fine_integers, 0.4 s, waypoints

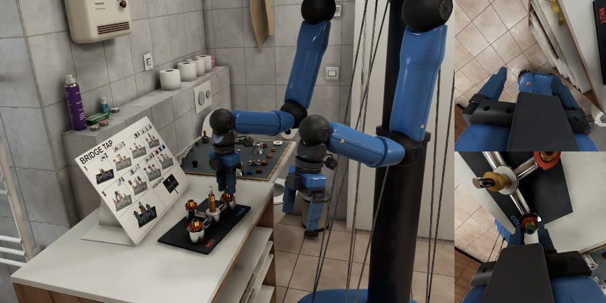R 514 -109 986, 0 0 -100, 32 -95 0, 31. L 464 215 1027, 20 0 -98, 0 -100 0, 94. Base. Camera 1003 980 1564, -39 -85 -36, -90 44 -7
51352,-10863,98605,30999,5077,-4,3062,46413,21520,102708,31243,47,3140,9400,0,0,0

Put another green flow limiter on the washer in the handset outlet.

51254,-11257,99710,31023,4942,-5,3059,46425,21526,102705,31244,46,3141,9400,0,12,1
